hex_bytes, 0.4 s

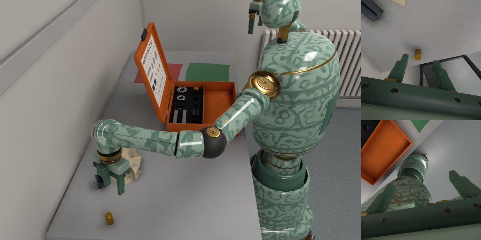R 340 495 1305, 0 100 0, 56 0 83, 110. L -229 723 571, -6 99 -11, 83 -1 -55, 49. Base. Camera 861, -2 62 78, 100 2 0

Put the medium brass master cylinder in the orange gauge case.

80080080080080080000068E7EA9F48087F47F18D0800800800
